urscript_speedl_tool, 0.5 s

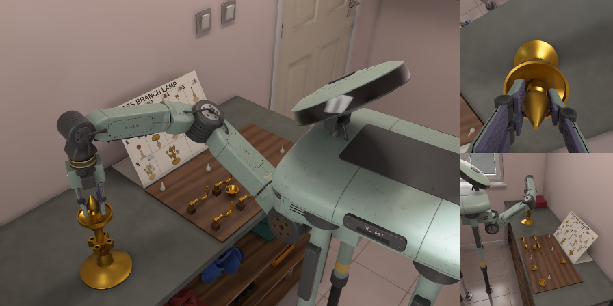R -345 834 886, 0 100 0, -92 0 -40, 29. Base. Camera 1903, 1 59 81, 100 -2 0

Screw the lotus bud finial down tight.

speedl(in_tool([0.000, 0.001, 0.000, 0.00, 0.00, 0.67]), a=5)
rq_move(205)
set_base([0.000, 0.000, 0.000])
